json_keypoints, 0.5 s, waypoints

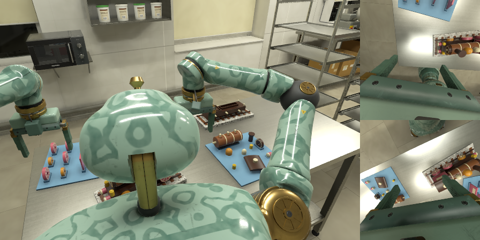R 445 -186 299, 0 0 -100, 0 100 0, 110. L 476 252 299, 0 0 -100, 0 -100 0, 110. Base. Camera -146 12 719, 83 -22 -52, -26 -96 -1
{"right": {"points": [445.3, -185.6, 419.3, 445.5, -250.5, 299.3, 445.5, -120.5, 299.3]}, "left": {"points": [476.1, 252.1, 419.1, 476.2, 187.1, 299.1, 476.1, 317.1, 299.1]}, "base": [0.0, 0.0, 0.000]}

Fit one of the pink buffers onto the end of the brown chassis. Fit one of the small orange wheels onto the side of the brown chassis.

{"right": {"points": [445.6, -185.1, 419.4, 445.8, -250.1, 299.5, 445.7, -120.1, 299.4]}, "left": {"points": [476.4, 252.6, 419.0, 476.4, 187.5, 299.1, 476.3, 317.5, 299.0]}, "base": [42.6, 49.1, -0.012]}
